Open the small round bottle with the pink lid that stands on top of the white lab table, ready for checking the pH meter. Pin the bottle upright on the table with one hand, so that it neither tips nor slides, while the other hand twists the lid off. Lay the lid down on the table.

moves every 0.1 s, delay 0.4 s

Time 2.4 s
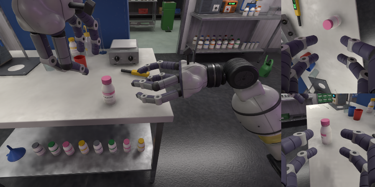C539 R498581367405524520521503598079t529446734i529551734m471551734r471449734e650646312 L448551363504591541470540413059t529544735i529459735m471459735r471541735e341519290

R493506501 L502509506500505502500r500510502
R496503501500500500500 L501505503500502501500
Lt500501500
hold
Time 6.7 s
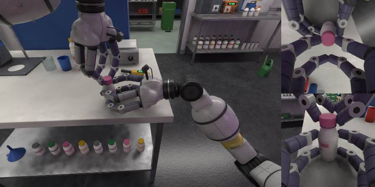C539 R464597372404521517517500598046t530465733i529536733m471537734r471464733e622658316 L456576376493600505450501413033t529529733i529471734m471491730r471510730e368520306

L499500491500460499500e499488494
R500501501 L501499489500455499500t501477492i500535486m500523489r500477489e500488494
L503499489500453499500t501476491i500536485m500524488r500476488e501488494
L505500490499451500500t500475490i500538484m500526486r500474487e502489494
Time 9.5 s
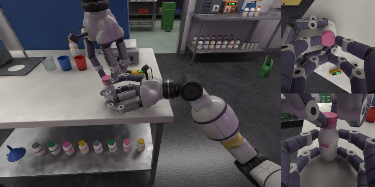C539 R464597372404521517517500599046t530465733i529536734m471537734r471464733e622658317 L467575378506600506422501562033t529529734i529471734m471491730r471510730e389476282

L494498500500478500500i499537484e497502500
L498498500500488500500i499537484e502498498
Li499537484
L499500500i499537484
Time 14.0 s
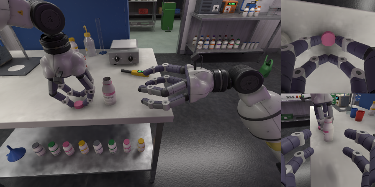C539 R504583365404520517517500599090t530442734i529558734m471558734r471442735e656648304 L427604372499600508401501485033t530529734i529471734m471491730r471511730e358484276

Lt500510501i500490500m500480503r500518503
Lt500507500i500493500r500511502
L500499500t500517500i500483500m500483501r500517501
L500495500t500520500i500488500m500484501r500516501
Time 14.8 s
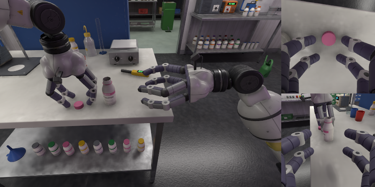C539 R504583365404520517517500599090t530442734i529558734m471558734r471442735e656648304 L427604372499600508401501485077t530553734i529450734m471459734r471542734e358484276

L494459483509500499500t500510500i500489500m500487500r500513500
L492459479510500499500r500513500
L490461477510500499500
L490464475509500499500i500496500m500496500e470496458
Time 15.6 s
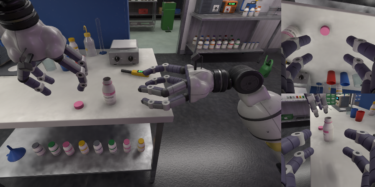C539 R504583365403520517517500599090t530442734i529558734m471558734r471442735e656649304 L422575362501596529401505486099t530563734i529438734m471438735r471562734e348472252

L496493493501500500500
L499497497500500500500
hold
hold
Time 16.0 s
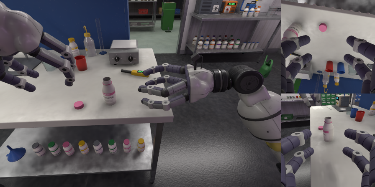C539 R504583365404520517517500599090t530442734i529558734m471558734r471442735e656648304 L418564353502592540401509487100t530563734i529438734m471438735r471562734e334474237

hold
hold
hold
hold
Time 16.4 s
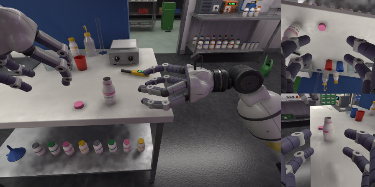C539 R504583365404520517517500599090t530442734i529558734m471558734r471442735e656648304 L417563352502591541401509486100t530563734i529438734m471438735r471562734e332475235

hold
hold
hold
hold
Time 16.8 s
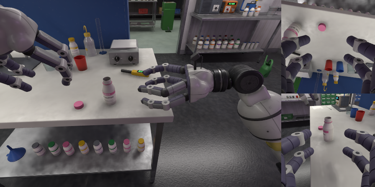C539 R504583365404520517517500599090t530442734i529558734m471558734r471442735e656648304 L417563352502591541401508486100t530563734i529438734m471438735r471562734e332475235

hold
hold
hold
hold
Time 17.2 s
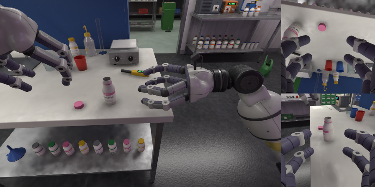C539 R504583365404520517517500599090t530442734i529558734m471558734r471442735e656648304 L418563352502591541401508486100t530563734i529438734m471438735r471562734e332475235

done
